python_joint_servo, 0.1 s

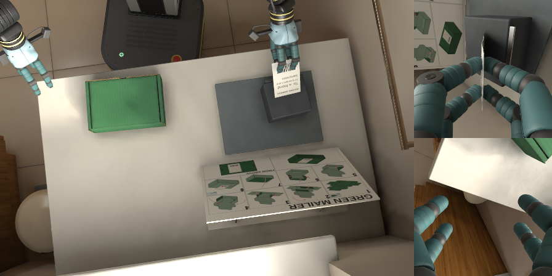R joints 20 52 -42 129 35 -82 10, 432 -183 970, 41 8 -91, 62 71 35, 75, tips 18 -45 131, 19 46 131, -19 46 131, -19 -46 131. L joints 7 115 -72 131 -29 -37 140, 329 489 956, 67 24 -71, -67 -23 -71, 0, tips 19 5 130, 19 -7 130, -19 -7 130, -19 4 130. Torso joints 810. Base. Camera 685 307 2134, -12 -1 -99, -10 100 0
right.servo_j([0.351, 0.911, -0.738, 2.256, 0.608, -1.433, 0.170])
right.gripper.move(0.075)
right.move_thumb(0.018, -0.045, 0.131)
right.move_index(0.019, 0.046, 0.131)
right.move_middle(-0.019, 0.046, 0.131)
right.move_ring(-0.019, -0.046, 0.131)
left.servo_j([0.123, 2.006, -1.253, 2.281, -0.504, -0.654, 2.444])
left.gripper.move(0.000)
left.move_thumb(0.019, 0.005, 0.130)
left.move_index(0.019, -0.007, 0.130)
left.move_middle(-0.019, -0.007, 0.130)
left.move_ring(-0.019, 0.004, 0.130)
torso.move(0.810)
base.move(0.000, 0.000, 0.000)

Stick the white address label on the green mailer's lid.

left.servo_j([0.140, 2.112, -1.203, 2.362, -0.423, -0.622, 2.423])
left.move_thumb(0.019, -0.001, 0.127)
left.move_index(0.019, 0.005, 0.124)
left.move_middle(-0.019, 0.007, 0.123)
left.move_ring(-0.019, -0.007, 0.124)
